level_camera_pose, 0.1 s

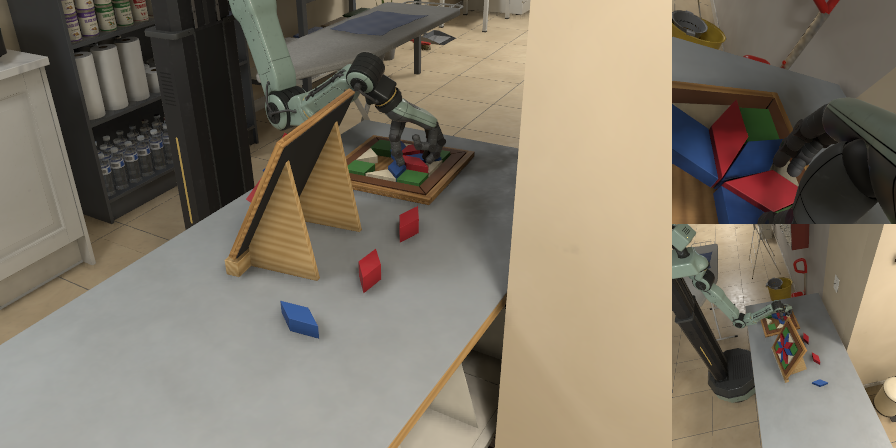R 152 699 1554, -1 100 0, 97 1 26, 50, tips 19 21 149, 31 90 150, 9 91 150, -14 48 79. Base. Camera 755, -3 49 87, 100 5 0
R538675639499600500597501526050t500500500i500500500m500500500r500500500 B500500500

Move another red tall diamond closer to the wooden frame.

R538673638500600500597500525051t500499500i500502500m499501500r500500501
